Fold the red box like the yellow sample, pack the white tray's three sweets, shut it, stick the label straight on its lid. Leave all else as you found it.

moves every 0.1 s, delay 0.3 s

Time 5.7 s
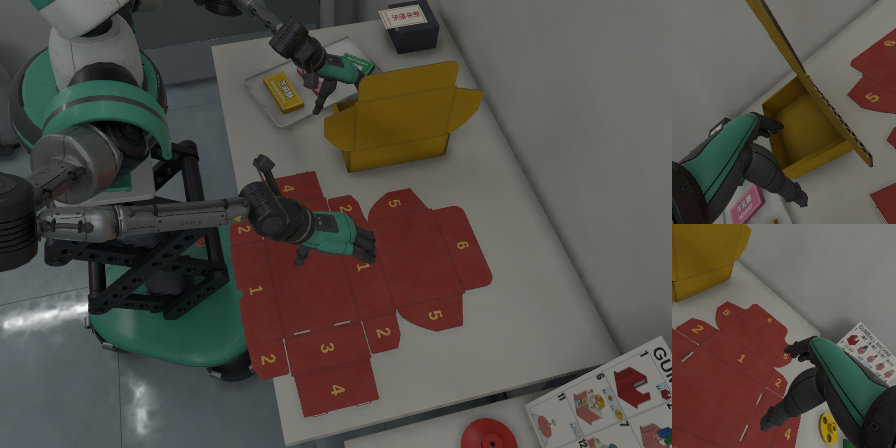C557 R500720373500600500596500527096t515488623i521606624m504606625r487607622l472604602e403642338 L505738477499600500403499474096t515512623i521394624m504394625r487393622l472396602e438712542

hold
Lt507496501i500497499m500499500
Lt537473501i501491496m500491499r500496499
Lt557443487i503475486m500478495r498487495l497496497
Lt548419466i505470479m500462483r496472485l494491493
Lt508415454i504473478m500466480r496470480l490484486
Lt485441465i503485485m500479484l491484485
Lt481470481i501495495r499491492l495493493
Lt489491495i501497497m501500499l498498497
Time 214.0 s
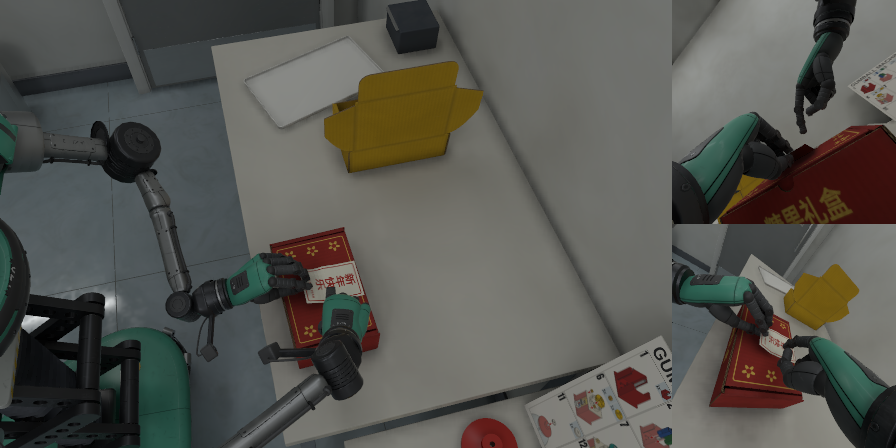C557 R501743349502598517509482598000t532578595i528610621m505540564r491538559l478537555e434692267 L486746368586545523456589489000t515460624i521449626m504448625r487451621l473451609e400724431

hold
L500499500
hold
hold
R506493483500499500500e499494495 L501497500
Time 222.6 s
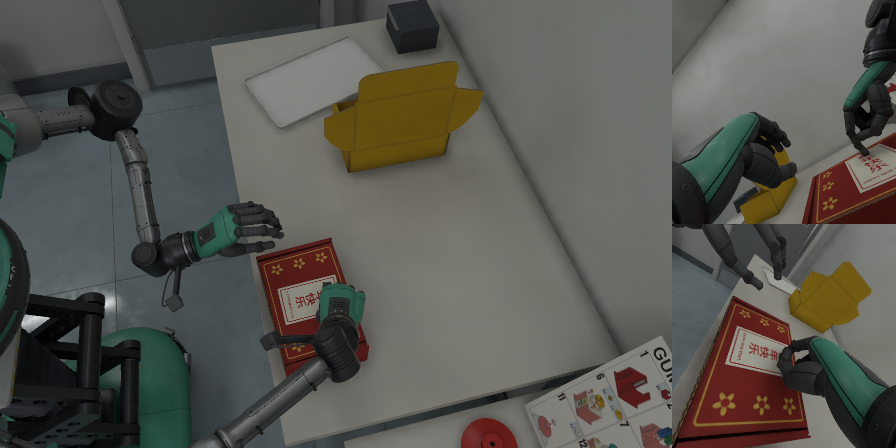C557 R500750357501598518507482598000t533577595i527591626m505540564r491538559l478537555e436695273 L472731388586546522456589489026t515474624i521432625m504432625r488432622l472430609e390715451

R460488489i501505498 L494475540
R464501488 L495484524
R477511491 L498494508
R490521494
R497523496e498506499
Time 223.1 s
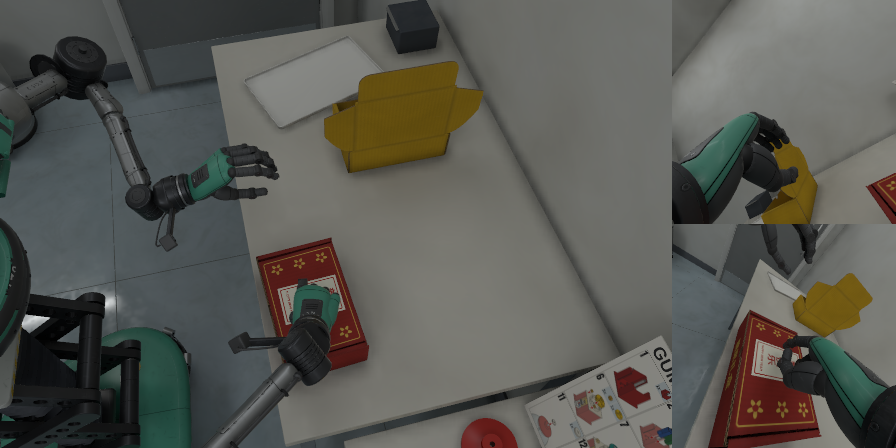C557 R487746353502598518507482598000t533578595i529611621m505540564r491538559l478537555e432693261 L469718410586545523456589489039t515480624i521426625m504426625r488425622l472424609e374702467

R500515499
Ri500499500
R499503500
hold
Ri500497501
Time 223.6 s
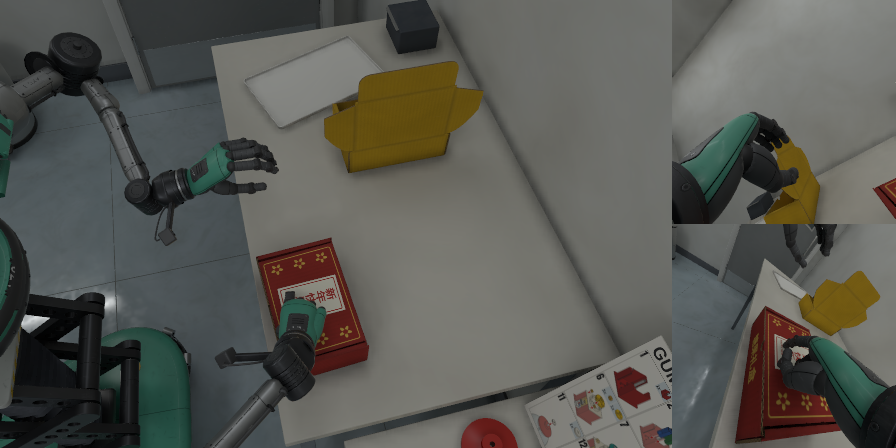C557 R483753351501598518507482598000t533578595i529611621m505540564r491538559l478537555e429694257 L469718410586545523456589489040t515481624i521426625m504426625r488425622l472423609e372701468

hold
L499500500
Ri499497502 L499499501
L499500501
Ri499496502
hold
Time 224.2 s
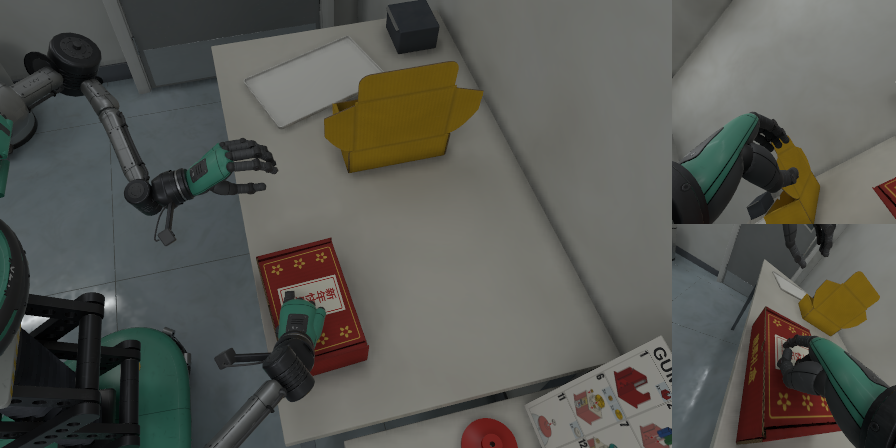C557 R483753351501598519507481598000t533578595i529611621m505540564r491538559l478537555e429695257 L469718410586545523456589489040t515481624i521426625m504426625r488425622l472423609e372701468

Ri500497501
R501493499
R502474498i500497501
R507462489
R512464473i500501499
R515471461e492488485
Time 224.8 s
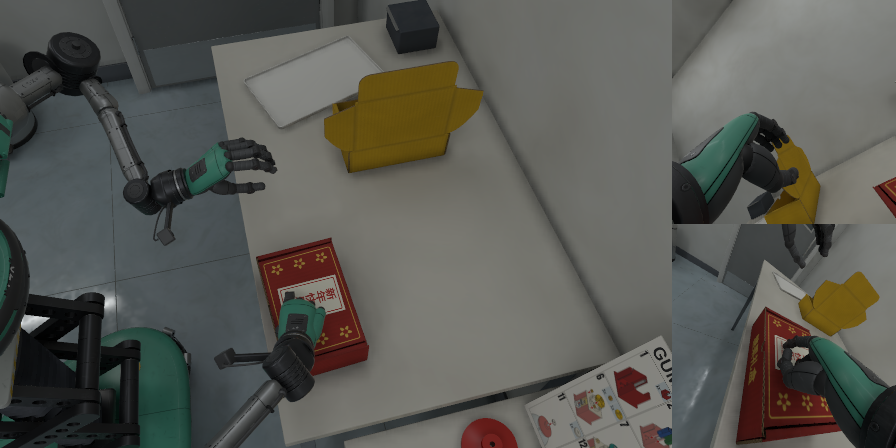C557 R483752351501598519507481598000t533578595i529610622m505540564r491538559l478537555e429695256 L469718410586545523456589489040t515481624i521426625m504426625r488425622l472423609e371701468

R517473458e492488486
R517473459i500501500
R517473459
R517473459
R516473459
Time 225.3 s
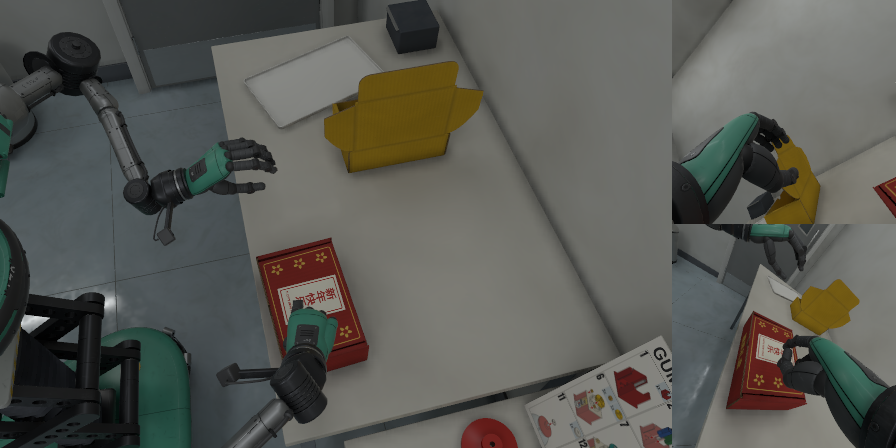C557 R489735337501598518507482598000t533578595i529609621m505540564r491538559l478537555e426688250 L469718410586545523456589489040t515481624i521426625m504426625r488425622l472423609e371701468

R513479468
R506490484
R501498496
hold
hold
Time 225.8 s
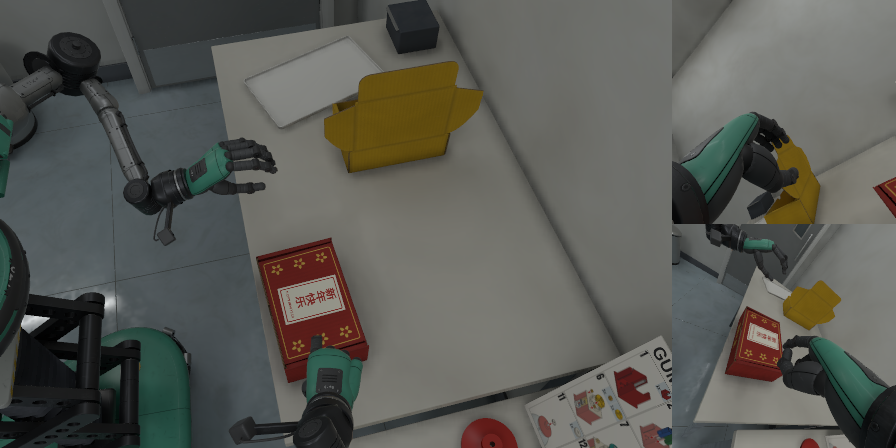C557 R497722316501598518507482598000t533578595i529610621m505540564r491538559l478537555e424685247 L469718410586545523456589489040t515481624i521426625m504426625r488425622l472423609e371701468

Rt500499502m500500501
Rt499485515i498499501m500498512r500498504l500499501
Rt493453530i495498502m500510540r500496524l501496513
Rt488427527i493496503m499541556r498525556l500506539
Rt486431512m499564544r496562556l496540551
Rt489455498m499554519r498564533l495567532
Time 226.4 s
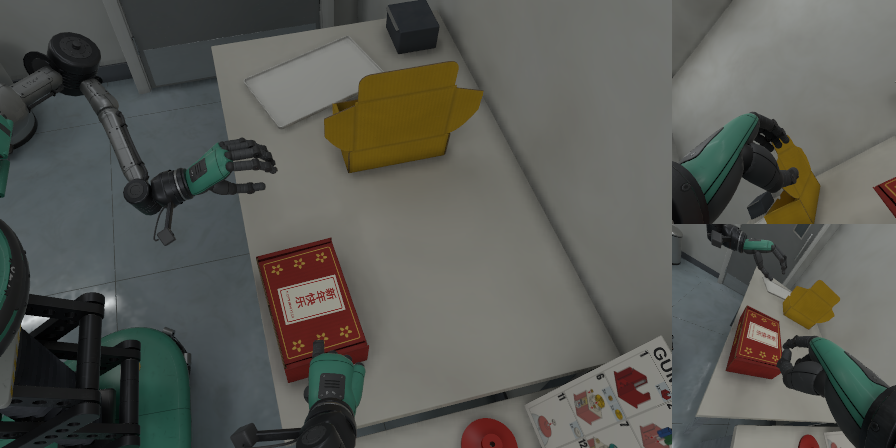C557 R498721315501598517507483598000t532574600i528610622m505539567r491537560l478537555e424684247 L469718410586545523456589489040t515481624i521426625m504426625r488425622l472423609e371701468

Rt493479495l495555507
Rm500510499r500517498l497525495
Rr500510498l499510496
hold
Rt500499500l499504498
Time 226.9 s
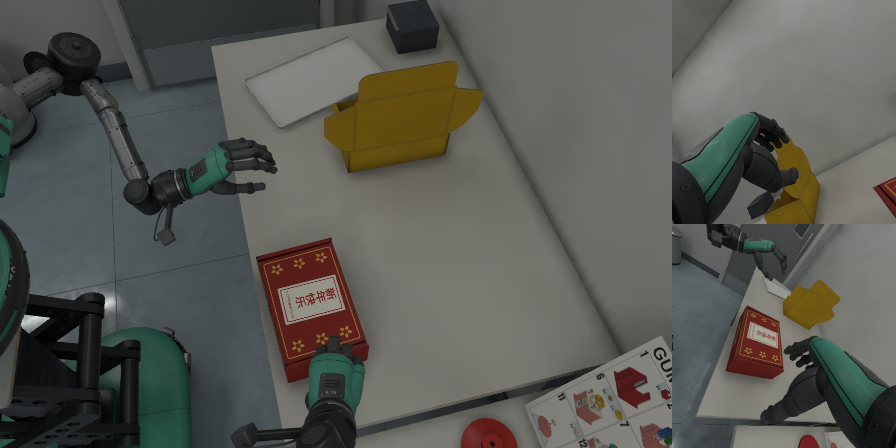C557 R498721315501598517507483598096t516491624i521604625m504603626r488597623l473594607e424684247 L469718410586545523456589489040t515481624i521426625m504426625r488425622l472423609e371701468

hold
hold
hold
hold
hold
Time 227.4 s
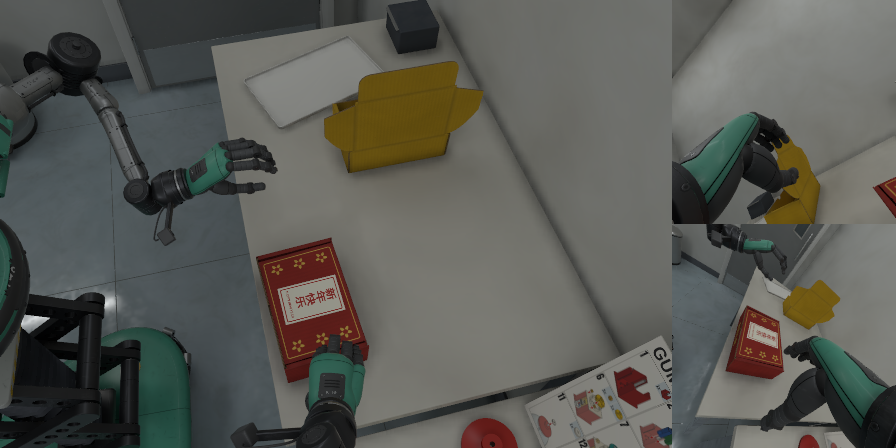C557 R498721315501598517507483598096t515488623i521604625m504606625r488607621l472604603e424684247 L469718410586545523456589489040t515481624i521426625m504426625r488425622l472423609e371701468

hold
hold
hold
hold
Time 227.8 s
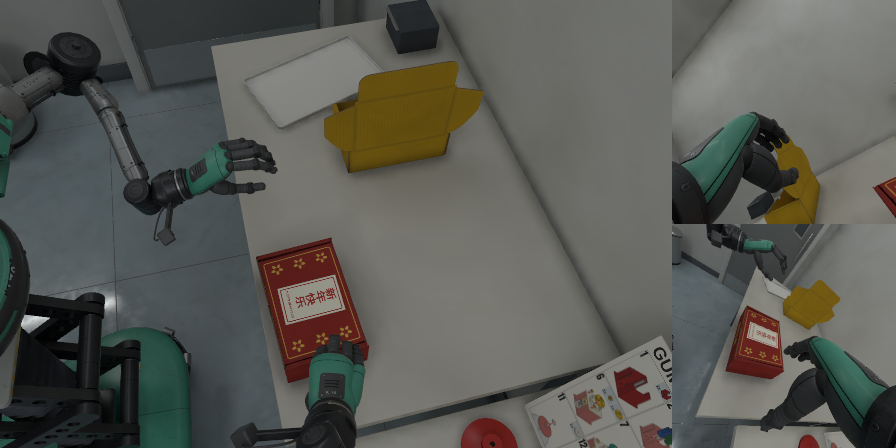C557 R498721315501598517507483598096t515488623i521604625m504606625r488607621l472604602e424684247 L469718410586545523456589489040t515481624i521426625m504426625r488425622l472423609e371701468

hold
hold
hold
hold
hold
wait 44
done
